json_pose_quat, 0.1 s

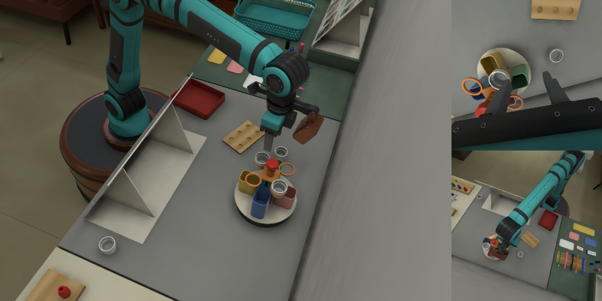R 791 -73 182, -1 0 -100, -12 99 0, 56. Base. Camera 1049 -691 932, -35 52 -78, 81 58 3
{"arm": {"position": [0.791, -0.073, 0.182], "rotation": [0.003, 0.062, -0.998, 0.001], "gripper": 0.056}, "base": [0.000, 0.000, 0.000]}

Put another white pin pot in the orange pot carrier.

{"arm": {"position": [0.789, -0.012, 0.138], "rotation": [0.003, 0.174, -0.985, 0.001]}}
